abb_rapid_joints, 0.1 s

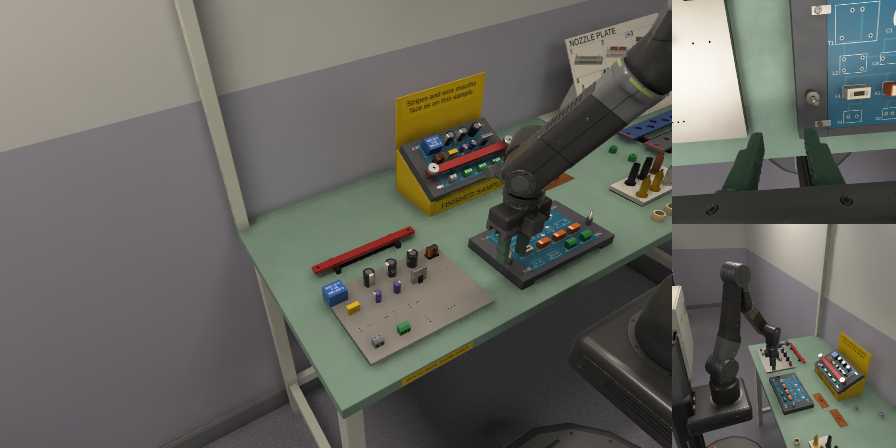R joints -33 25 121 -1 35 34, 344 106 78, 0 -1 -100, -1 -100 1, 37. Torso joints 506. Base. Camera -99 684 693, 72 -33 -61, -48 -88 -8
MoveAbsJ [-33.2,24.5,120.9,-0.6,35.0,34.2], vmax, fine, tool0;
g_MoveTo 36.7;
Set_torso [505.7];
Set_base [0.0,0.0,0.0];

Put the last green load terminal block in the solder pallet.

MoveAbsJ [-40.9,26.7,116.9,0.3,36.5,41.2], vmax, fine, tool0;
Set_base [0.0,0.1,0.0];
